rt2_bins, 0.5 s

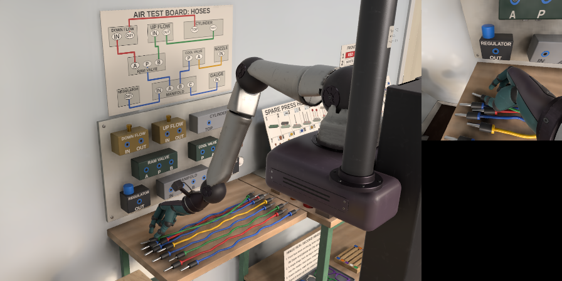R 570 168 875, 9 61 -79, 99 -14 0, 9, tips 16 30 124, 15 64 126, 6 44 74, -10 40 66, -22 40 59. Base. Camera -405 790 1604, 71 -61 -35, -66 -75 0

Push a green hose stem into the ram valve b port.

0 123 129 121 128 128 128 232 128 128 128 128 128 128 128 128 128 128 128 128 128 128 128 128 128 128
